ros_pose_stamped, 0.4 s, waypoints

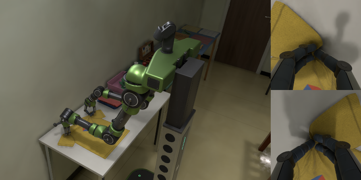R 617 -50 20, 0 0 -100, -85 -53 0, 0, tips 0 -10 146, 12 4 146, -12 5 147. L 619 223 20, 0 0 -100, 87 -50 0, 0, tips 0 5 145, 12 -7 147, -12 -8 146. Base. Camera -407 1178 1328, 38 -74 -55, -86 -50 8
right_pose: {position: {x: 0.6169, y: -0.0504, z: 0.0198}, orientation: {x: -0.875, y: 0.484, z: 0.000, w: 0.001}}
right_gripper: {position: 0.0000}
right_thumb: {thumb_x: 0.0000, thumb_y: -0.0102, thumb_z: 0.1457}
right_index: {index_x: 0.0115, index_y: 0.0039, index_z: 0.1464}
right_middle: {middle_x: -0.0115, middle_y: 0.0045, middle_z: 0.1470}
left_pose: {position: {x: 0.6187, y: 0.2234, z: 0.0201}, orientation: {x: -0.865, y: -0.502, z: -0.001, w: 0.000}}
left_gripper: {position: 0.0000}
left_thumb: {thumb_x: 0.0000, thumb_y: 0.0051, thumb_z: 0.1453}
left_index: {index_x: 0.0115, index_y: -0.0074, index_z: 0.1470}
left_middle: {middle_x: -0.0115, middle_y: -0.0082, middle_z: 0.1464}
base: {forward: 0.0000, left: 0.0000, turn_left: 0.000}

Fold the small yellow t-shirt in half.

right_pose: {position: {x: 0.6216, y: -0.0528, z: 0.0653}, orientation: {x: -0.876, y: 0.482, z: 0.003, w: -0.001}}
right_gripper: {position: 0.0002}
right_thumb: {thumb_x: 0.0000, thumb_y: 0.0142, thumb_z: 0.1321}
right_index: {index_x: 0.0115, index_y: -0.0137, index_z: 0.1371}
right_middle: {middle_x: -0.0115, middle_y: -0.0151, middle_z: 0.1364}
left_pose: {position: {x: 0.6226, y: 0.2218, z: 0.0672}, orientation: {x: -0.868, y: -0.497, z: 0.001, w: 0.000}}
left_gripper: {position: 0.0009}
left_thumb: {thumb_x: 0.0000, thumb_y: -0.0185, thumb_z: 0.1317}
left_index: {index_x: 0.0115, index_y: 0.0121, index_z: 0.1374}
left_middle: {middle_x: -0.0115, middle_y: 0.0099, middle_z: 0.1374}
base: {forward: -0.0007, left: 0.0000, turn_left: 0.000}
